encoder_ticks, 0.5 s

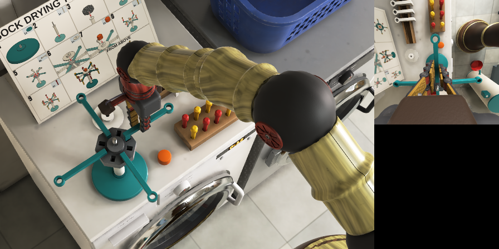R joints 7 22 32 82 0 44 99, 637 -71 252, 0 0 -100, -96 27 0, 11. Torso joints 410. Base. Camera 253 343 1496, 22 -35 -91, -78 -62 5
2124,2294,2409,2984,2046,2552,3179,11,410,0,0,2048

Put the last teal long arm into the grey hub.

2125,2302,2412,2979,2045,2545,3178,0,410,0,0,2048
